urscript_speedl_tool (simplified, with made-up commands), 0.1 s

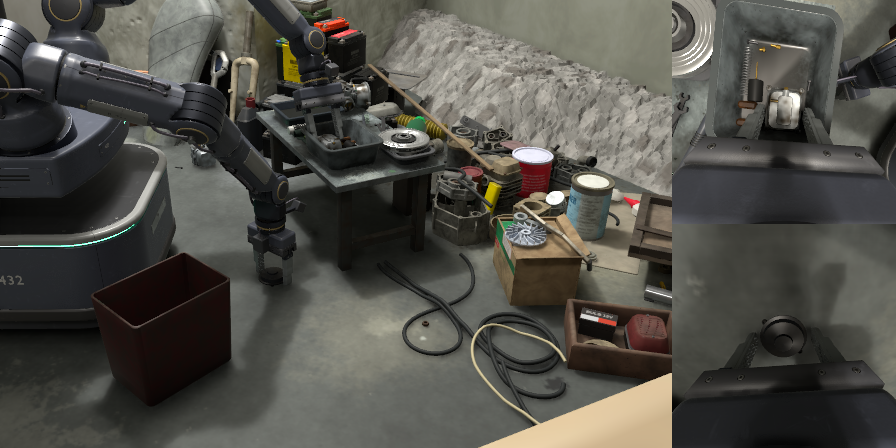R -150 910 1414, 0 100 0, 77 0 -64, 77. L -25 647 1600, 20 90 -39, -89 0 -46, 55. Camera 922, 0 48 88, 100 1 0

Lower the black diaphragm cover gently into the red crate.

right: speedl(in_tool([0.000, 0.000, 0.000, 0.01, -0.02, 0.00]), a=5)
right: rq_move(86)
left: speedl(in_tool([0.000, 0.000, 0.000, 0.00, 0.00, 0.00]), a=5)
left: rq_move(135)
